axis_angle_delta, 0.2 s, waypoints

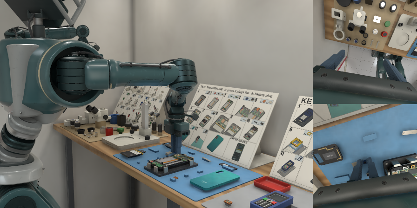R 517 -100 18, 0 0 -100, -4 -100 0, 17. L 365 430 295, 0 0 -100, 0 -100 0, 110. Base. Camera -278 -1026 415, 59 79 -17, 80 -60 1

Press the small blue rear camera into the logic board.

right position: 0.0 -0.1 0.0; rotation: 0.88 -0.48 0.00 0.2; gripper: 0.7
left position: 0.0 0.0 0.0
base: 0.0 0.0 0.0
